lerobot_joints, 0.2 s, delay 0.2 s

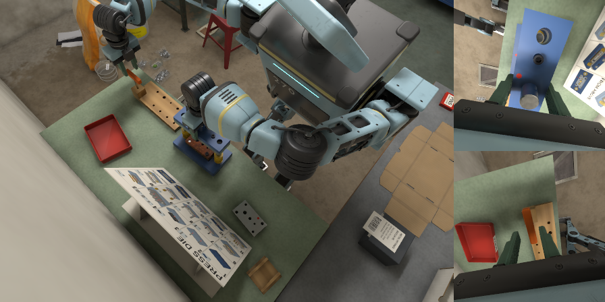R joints 109 83 -78 102 -89 97 -74, 426 -507 165, -1 0 -100, -100 -6 1, 35. L joints 128 -10 -99 82 -76 81 7, 403 -142 158, 0 0 -100, 99 12 0, 56. Torso joints 425. Base. Camera 690 226 938, -34 -29 -89, -72 70 4
{"right_j1.pos": 109.2, "right_j2.pos": 83.0, "right_j3.pos": -77.8, "right_j4.pos": 102.5, "right_j5.pos": -89.3, "right_j6.pos": 97.2, "right_j7.pos": -74.1, "right_grip.pos": 32, "left_j1.pos": 127.7, "left_j2.pos": -10.1, "left_j3.pos": -98.6, "left_j4.pos": 82.1, "left_j5.pos": -75.6, "left_j6.pos": 81.0, "left_j7.pos": 6.8, "left_grip.pos": 51, "t1.pos": 424.8, "forward.pos": 0.0, "left.pos": 0.0, "turn_left.pos": 0.0}

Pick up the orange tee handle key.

{"right_j1.pos": 109.2, "right_j2.pos": 83.1, "right_j3.pos": -77.9, "right_j4.pos": 102.8, "right_j5.pos": -89.3, "right_j6.pos": 97.1, "right_j7.pos": -73.9, "right_grip.pos": 32, "left_j1.pos": 131.9, "left_j2.pos": 1.0, "left_j3.pos": -95.3, "left_j4.pos": 97.3, "left_j5.pos": -73.6, "left_j6.pos": 82.7, "left_j7.pos": 11.2, "left_grip.pos": 42, "t1.pos": 425.4, "forward.pos": 0.1, "left.pos": 0.1, "turn_left.pos": 0.0}
